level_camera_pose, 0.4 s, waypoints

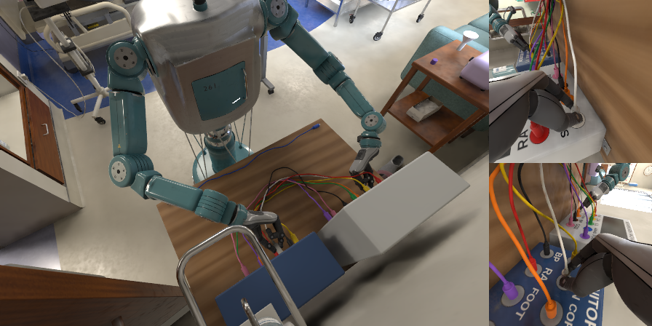R 69 663 118, 42 58 -70, 85 0 52, 1, tips 14 36 123, 16 58 125, 7 45 63. L 408 733 323, 41 58 -71, 86 0 51, 0, tips 16 -36 124, 16 -59 126, 7 -45 64. Base. Camera 1582, -3 86 51, 100 3 0
R517666280542558430585500552001t500500500i500500500m500500500 L602683331541558429586500551000t500500500i500500500m500500500 B500500500

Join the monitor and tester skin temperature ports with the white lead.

R518666276541557429586500550000t506537480i508461476m500500499 L604683329542557430586500551000t505460477i509542473m500501500
